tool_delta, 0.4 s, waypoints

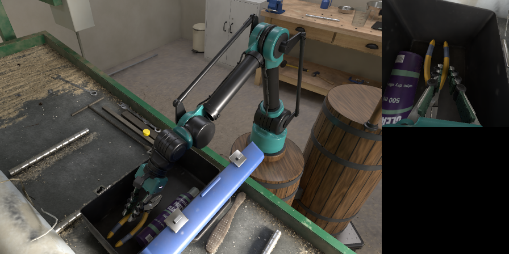R -190 729 467, -51 78 -36, -70 -13 70, 15. Camera 1707, 0 64 77, 100 1 0

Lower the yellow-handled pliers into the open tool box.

R486500519500500500513
